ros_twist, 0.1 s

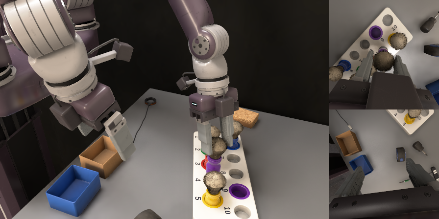R 348 -238 242, 12 29 -95, 91 -41 -1, 94. L 532 -81 144, 18 -18 -97, -71 -71 0, 47. Camera 550 -590 545, -22 82 -53, 97 26 0

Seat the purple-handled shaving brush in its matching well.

right_twist: {linear: {x: -0.004, y: 0.001, z: 0.001}, angular: {x: 0.00, y: 0.00, z: 0.00}}
right_gripper: {position: 0.094}
left_twist: {linear: {x: 0.067, y: -0.014, z: 0.001}, angular: {x: 0.00, y: 0.00, z: 0.35}}
left_gripper: {position: 0.037}
